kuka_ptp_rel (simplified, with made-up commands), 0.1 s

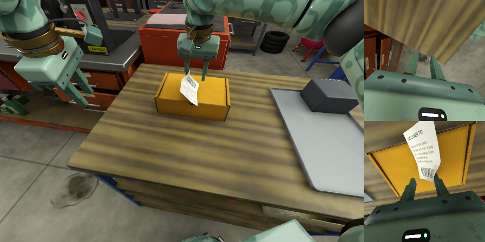R joints 124 32 -98 84 137 -112 -66, 608 -180 122, 6 -2 -100, 44 90 1, 44. L joints 131 34 -96 102 138 -110 0, 543 138 161, 16 0 -99, -96 23 -16, 30. Torso joints 172. Base. Head -16 50. Camera 220 -21 379, 62 -18 -77, -27 -96 0

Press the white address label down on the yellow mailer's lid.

R: PTP_REL {A1 -0.18, A2 -1.00, A3 0.06, A4 -1.04, A5 0.02, A6 -0.02, A7 -0.03}
R: GRIP(16.2)
L: PTP_REL {A1 -1.95, A2 -0.30, A3 1.91, A4 -2.44, A5 -0.41, A6 -1.92, A7 -8.38}
